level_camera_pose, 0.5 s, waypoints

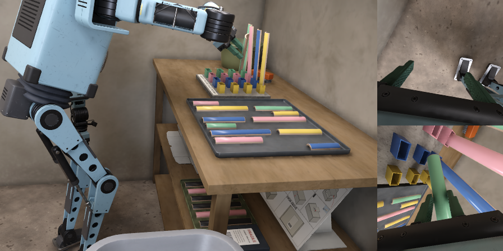R 240 288 1479, 79 62 2, 38 -51 77, 31. L -500 908 1693, 1 100 0, 61 0 -79, 110. Base. Camera 1287, 3 39 92, 100 -7 0
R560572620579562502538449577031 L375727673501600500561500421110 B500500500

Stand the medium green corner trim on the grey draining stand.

R555571655580559513495486599001
